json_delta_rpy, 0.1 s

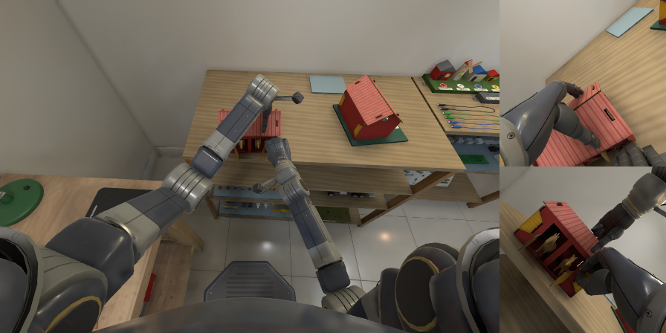R 562 -78 906, 69 1 -72, 69 30 66, 0, tips 17 45 123, 21 52 123, 5 35 72, -10 40 66, -21 39 60. L 649 -52 976, 4 -1 -100, -100 4 -4, 96, tips 16 10 124, 23 -102 125, 6 -101 125, -10 -41 62, -22 -39 57. Base. Head 0 58. Camera 99 0 1509, 53 0 -85, 0 -100 0

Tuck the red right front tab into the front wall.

{"right": {"position": {"x": 0.2, "y": 0.2, "z": -0.5}, "rotation": {"roll": -1.6, "pitch": 0.1, "yaw": 1.3}, "thumb": {"thumb_x": -2.4, "thumb_y": -2.6, "thumb_z": 1.3}, "index": {"index_x": 0.7, "index_y": -1.1, "index_z": 0.6}}, "left": {"grip": 0.85}}
